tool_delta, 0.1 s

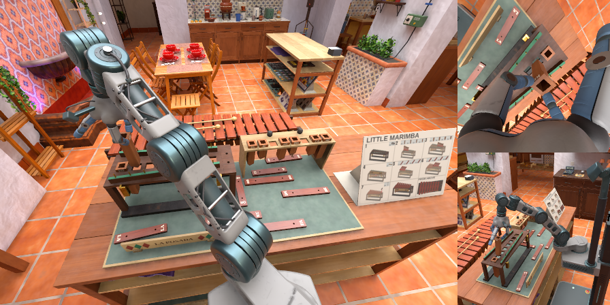R -321 369 464, -10 99 9, -13 -11 99, 33, tips 0 -12 157, 126 0 136, 0 40 157, -126 0 136. Base. Head -8 43. Camera 725, 0 68 73, 100 0 0

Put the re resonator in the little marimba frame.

R505504525503497500486t500506497i500500500m500489497r500500500 B500500500
